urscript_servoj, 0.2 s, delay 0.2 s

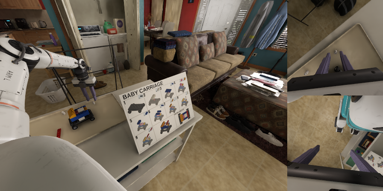R joints 113 52 -70 137 -51 104 -88, 242 -185 285, 0 0 -100, 0 100 0, 128. L joints -55 115 8 53 -44 63 5, 395 683 54, 0 0 -100, 62 -78 0, 39. Torso joints 328. Base. Head 35 38. Camera 141 49 530, 65 45 -62, 57 -82 0
servoj([1.9800, 0.9096, -1.2296, 2.3831, -0.8984, 1.8078, -1.5384]) # right
rq_move(0) # right
servoj([-0.9675, 2.0136, 0.1473, 0.9256, -0.7756, 1.1080, 0.0915]) # left
rq_move(178) # left
set_torso([0.328])
set_base([0.000, 0.000, 0.0000])
set_head([0.6108, 0.6626])

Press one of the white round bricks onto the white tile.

servoj([-1.0321, 2.0168, 0.1731, 0.9134, -0.7526, 1.0774, 0.0814]) # left
rq_move(194) # left
